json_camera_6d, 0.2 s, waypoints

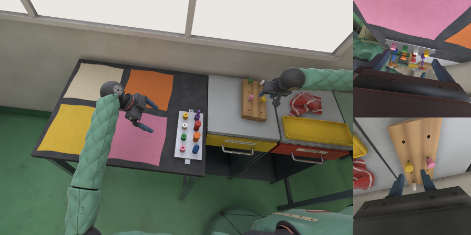R 445 -111 973, -3 19 98, -99 -15 0, 44. L -104 4 858, 65 46 60, 13 -85 51, 110. Base. Camera 1709, 7 -51 -86
{"right": {"position": [0.445, -0.111, 0.973], "rotation": [-0.142, 0.971, -0.190, -0.989, -0.145, -0.004], "gripper": 0.044}, "left": {"position": [-0.104, 0.004, 0.858], "rotation": [-0.750, 0.258, 0.609, 0.126, -0.848, 0.515], "gripper": 0.110}, "base": [0.000, 0.000, 0.000]}

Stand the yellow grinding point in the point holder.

{"right": {"position": [0.452, -0.105, 0.997], "rotation": [-0.142, 0.972, -0.189, -0.989, -0.145, -0.003], "gripper": 0.044}, "left": {"position": [-0.104, 0.004, 0.858], "rotation": [-0.750, 0.259, 0.609, 0.126, -0.848, 0.515], "gripper": 0.110}, "base": [0.000, 0.000, 0.000]}
